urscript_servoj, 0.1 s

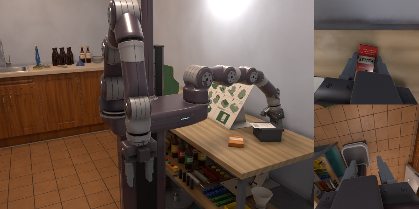R joints 6 27 11 124 0 19 -6, 370 -218 163, -1 0 -100, 0 -100 0, 50. L joints 98 93 -9 42 7 41 -22, -5 806 19, 4 26 -96, 98 -17 0, 44. Torso joints 762. Base. Camera 1038 -478 602, -87 41 -28, 43 90 -1
servoj([0.1009, 0.4627, 0.1886, 2.1688, 0.0001, 0.3313, -0.1029]) # right
rq_move(119) # right
servoj([1.7050, 1.6153, -0.1606, 0.7251, 0.1211, 0.7070, -0.3910]) # left
rq_move(137) # left
set_torso([0.762])
set_base([0.000, 0.000, 0.0000])

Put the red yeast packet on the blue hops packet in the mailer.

servoj([0.1018, 0.4631, 0.1887, 2.1686, 0.0008, 0.3309, -0.1043]) # right
servoj([1.7054, 1.5367, -0.1452, 0.8089, 0.1243, 0.6862, -0.3954]) # left
rq_move(150) # left
